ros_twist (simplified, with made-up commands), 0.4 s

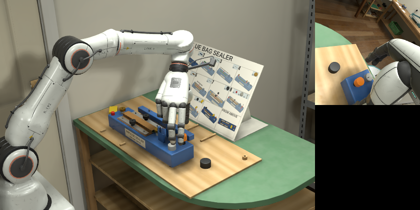R 608 -120 128, -1 -1 -100, -78 -62 1, 123, tips 22 -4 176, 34 138 179, 9 142 178, -14 57 94, -31 55 85. Base. Camera -321 -1293 960, 52 73 -44, 80 -60 -5

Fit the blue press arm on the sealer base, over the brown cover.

twist: {linear: {x: 0.019, y: 0.044, z: 0.012}, angular: {x: 0.03, y: -0.02, z: 0.62}}
gripper: {position: 0.086}
thumb: {thumb_x: 0.000, thumb_y: 0.045, thumb_z: 0.000}
index: {index_x: -0.001, index_y: -0.034, index_z: 0.001}
middle: {middle_x: 0.000, middle_y: -0.039, middle_z: 0.000}
ring: {ring_x: 0.000, ring_y: 0.000, ring_z: 0.000}
little: {little_x: 0.000, little_y: 0.000, little_z: 0.000}
cmd_vel: {linear: {x: 0.000, y: 0.000}, angular: {z: 0.000}}
